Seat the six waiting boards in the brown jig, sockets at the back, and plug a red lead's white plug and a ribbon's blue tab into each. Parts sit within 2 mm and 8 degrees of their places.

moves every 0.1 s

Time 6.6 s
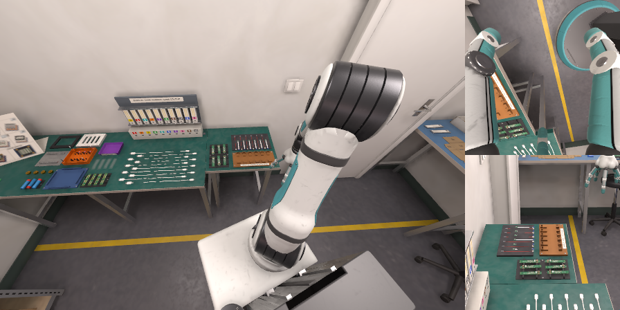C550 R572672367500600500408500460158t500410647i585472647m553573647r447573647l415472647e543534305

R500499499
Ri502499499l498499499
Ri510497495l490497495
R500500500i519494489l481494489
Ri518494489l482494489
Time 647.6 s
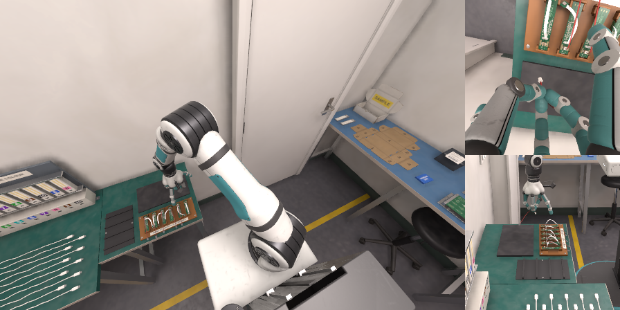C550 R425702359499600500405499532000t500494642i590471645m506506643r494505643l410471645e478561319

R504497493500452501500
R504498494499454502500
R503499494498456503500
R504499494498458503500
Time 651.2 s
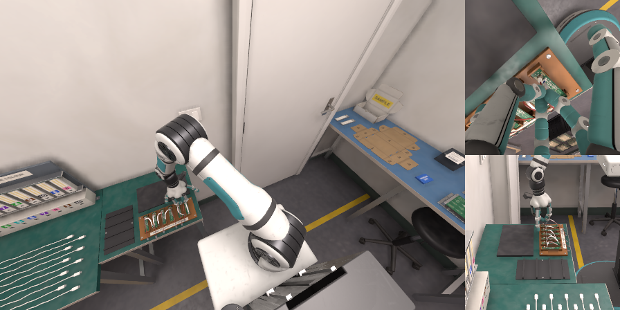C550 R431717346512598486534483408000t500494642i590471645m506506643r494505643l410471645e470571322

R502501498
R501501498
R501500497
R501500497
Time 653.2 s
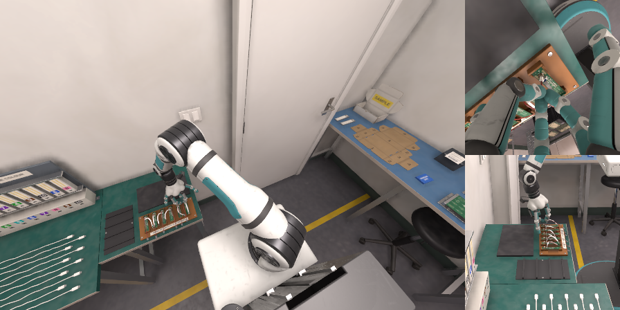C550 R430718346520594473535467412000t500494642i590471645m506506643r494505643l410471645e468578325

R501499502496499498500
R501499502496499498500
R501500501496499497500
R500500501497498498500
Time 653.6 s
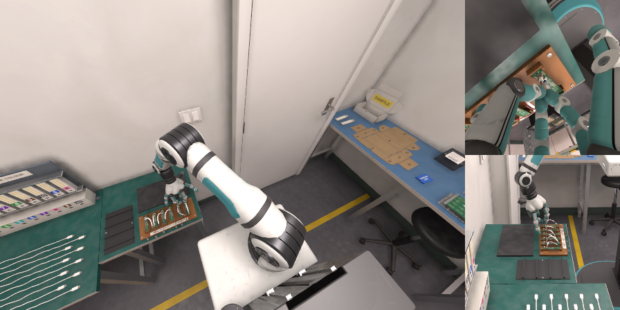C550 R430718347525592468536461415000t500494642i590471645m506506643r494505643l410471645e467582327

R500499500498497499500
R501500500498497500500
R501500500498497500500
R502499500500498502500
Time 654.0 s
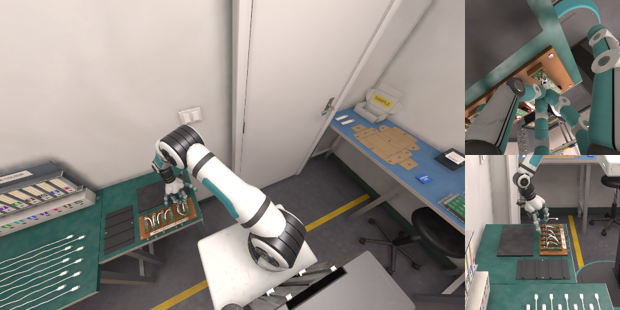C550 R430719347526591467539458418000t500494642i590471645m506506643r494505643l410471645e466584327

R503499499501499504500
R503498499501499504500
R503499499501499504500
R503499500501499504500
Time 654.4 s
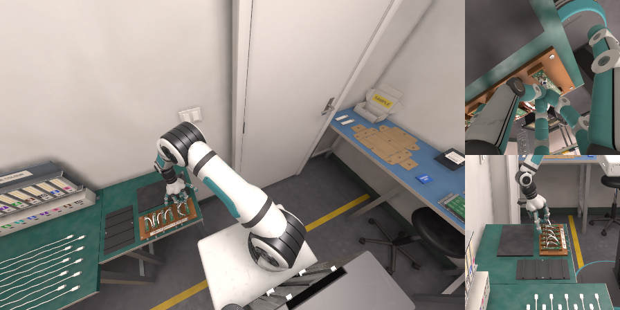C550 R431719347521592468543462418000t500494642i590471645m506506643r494505643l410471645e468581327

R503499500501499504500
R503498499502500505500
R504499499501500505500
R503499500501500504500
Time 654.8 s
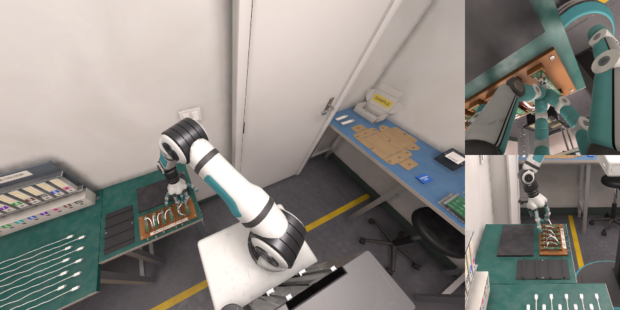C550 R431719347515594470546466418000t500494642i590471645m506506643r494505643l410471645e470578327

R503499500500501503500
R503499500500502504500
R503500500500502504500
hold
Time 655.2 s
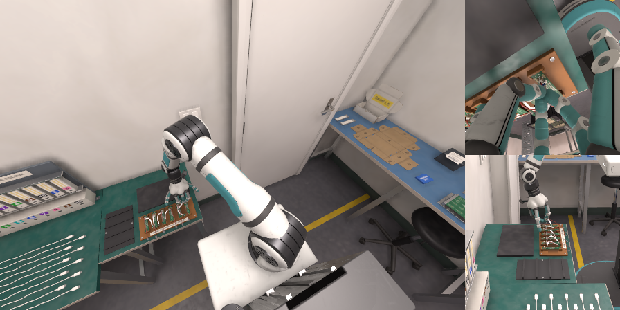C550 R432719347509595470545469416000t500494642i590471645m506506643r494505643l410471645e471576328

hold
hold
hold
hold
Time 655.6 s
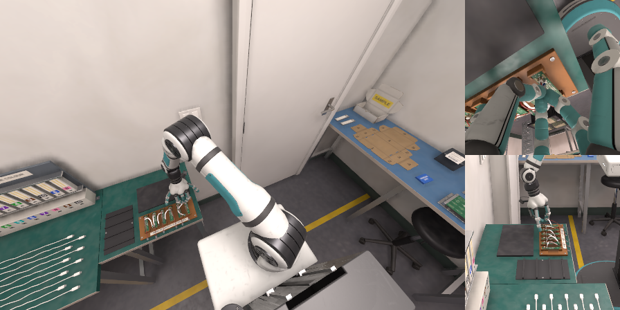C550 R432719347509595470545469416000t500494642i590471645m506506643r494505643l410471645e472576328

hold
hold
R502500499
R501500500t500498501i506498497m499501500r501502500l494498497
